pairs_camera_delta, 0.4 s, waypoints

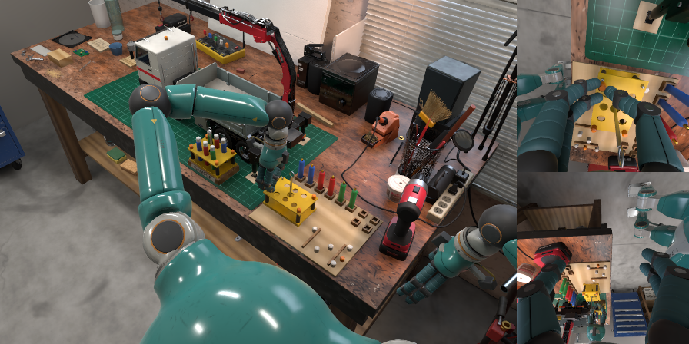R 339 213 860, -25 53 81, -67 51 -54, 110, tips 0 -64 146, 12 63 147, -12 63 147. L 35 35 1159, -5 74 67, 58 -52 62, 3, tips 0 11 145, 12 -12 147, -12 -7 146. Base. Camera 1735, 0 -73 -69

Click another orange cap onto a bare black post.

R: position x=+0 y=+0 z=+0 grip=+1 thumb thumb_x=+0 thumb_y=+0 thumb_z=+0 index index_x=+0 index_y=+0 index_z=+0 middle middle_x=+0 middle_y=+0 middle_z=+0 | L: position x=-1 y=+1 z=+2 rotation rx=+0.0 ry=+0.0 rz=-0.1 grip=-3 thumb thumb_x=+0 thumb_y=-3 thumb_z=-1 index index_x=+0 index_y=+4 index_z=-1 middle middle_x=+0 middle_y=+0 middle_z=+0 | base forward=+0 left=+0 turn_left=+0.0
